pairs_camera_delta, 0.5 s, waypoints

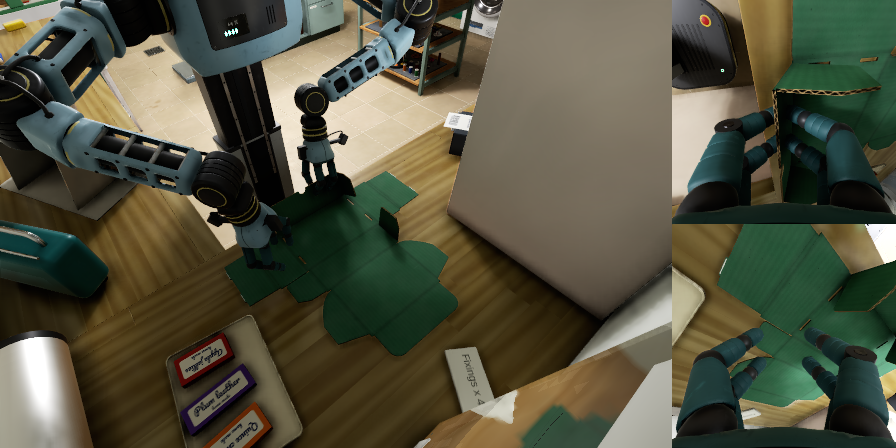R -121 58 695, 26 57 78, 21 -82 53, 42, tips 19 -29 131, 19 29 131, -19 29 131, -19 -29 131. L -39 -93 888, 8 85 52, 55 40 -73, 0, tips 19 7 128, 19 -5 128, -19 -6 128, -19 7 128. Base. Camera 656, -6 -65 -76

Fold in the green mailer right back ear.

R: position x=+13 y=+27 z=-19 rotation rx=+11.1 ry=+14.8 rz=+14.5 grip=+2 index index_x=+0 index_y=+1 index_z=+0 middle middle_x=+0 middle_y=+1 middle_z=+0 ring ring_x=+0 ring_y=-1 ring_z=+0 | L: position x=+0 y=+1 z=+2 rotation rx=+0.3 ry=-0.1 rz=+0.3 thumb thumb_x=+0 thumb_y=-20 thumb_z=-11 index index_x=+0 index_y=+35 index_z=-32 middle middle_x=+0 middle_y=+33 middle_z=-28 ring ring_x=+0 ring_y=-34 ring_z=-27 | base forward=+0 left=+0 turn_left=+0.0
